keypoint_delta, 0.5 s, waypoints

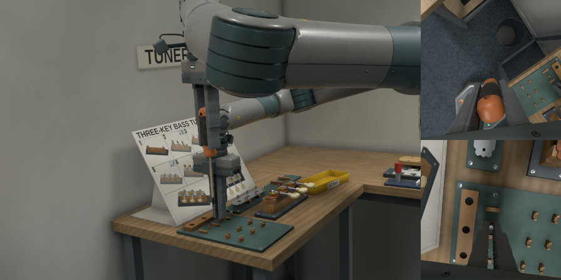R -1 438 1210, 0 100 0, 81 0 -58, 8. L -13 176 913, 1 100 0, -44 0 90, 33. Base. Camera 475, -1 19 98, 100 6 0

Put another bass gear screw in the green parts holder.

R491498488522498516510498525 L500500501503500490495500508 B500500500
